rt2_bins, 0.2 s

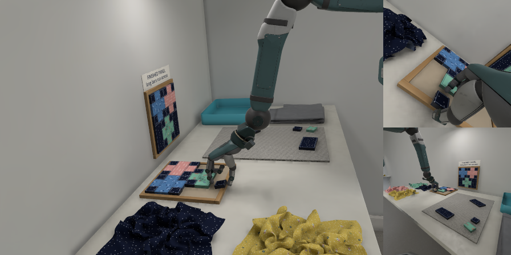R 616 -103 29, 8 10 -99, 93 -37 4, 27, tips 15 18 125, 15 76 126, 6 44 74. Base. Camera 685 837 518, 0 -95 -30, -99 3 -10

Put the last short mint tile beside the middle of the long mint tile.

0 127 128 131 123 108 128 183 128 128 128 128 128 128 128 128 128 128 128 128
